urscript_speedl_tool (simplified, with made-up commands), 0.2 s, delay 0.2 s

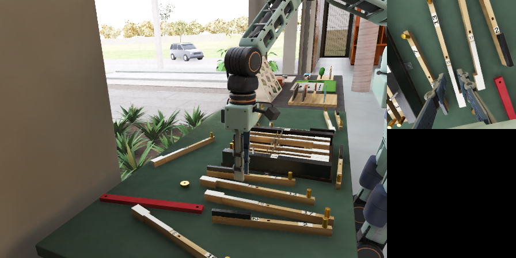R 109 353 682, -1 100 0, -45 -1 -90, 29. Base. Camera 405, -2 32 95, 100 5 0

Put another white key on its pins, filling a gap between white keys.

speedl(in_tool([0.000, -0.005, 0.050, 0.00, 0.00, -0.02]), a=5)
rq_move(202)
set_base([0.000, 0.000, 0.00])
